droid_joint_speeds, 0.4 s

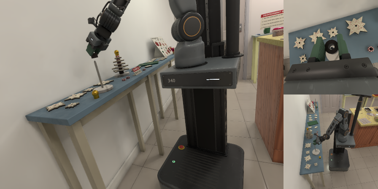R joints 48 5 130 -101 33 -54, 288 -401 1071, 5 -85 -53, -100 -6 0, 30. Torso joints 514. Base. Camera 752 226 1042, -74 -60 -32, -57 80 -20

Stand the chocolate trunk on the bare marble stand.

[-0.01, 0.07, -0.02, -0.08, 0.02, 0.10, 0.69, 0.000, 0.000, 0.000, 0.000]
